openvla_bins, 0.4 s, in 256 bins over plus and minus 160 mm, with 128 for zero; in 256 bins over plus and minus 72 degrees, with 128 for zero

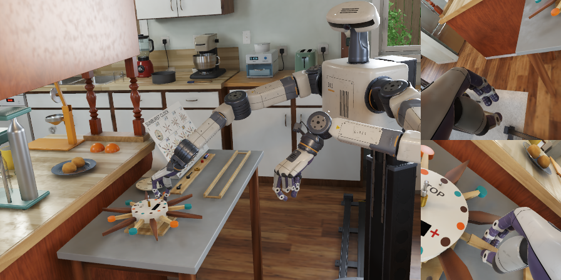R -185 221 1794, 3 95 32, -93 -9 35, 6, tips 16 36 124, 24 56 126, 6 57 125, -10 43 56, -22 42 51. L 228 159 1354, 8 95 30, 93 -17 32, 17, tips 15 -31 125, 23 -63 126, 7 -63 125, -10 -41 66, -22 -39 59. Base. Camera 1593, -8 -95 -30

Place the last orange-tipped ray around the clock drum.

126 131 121 128 127 128 0 127 128 128 127 127 127 128 128 128 128 128 128 128 128 128 128 128 128 128 128 128 46 128 128 128 128 128 128 128 128 128 128 128 128 128 128 128 128 128 128
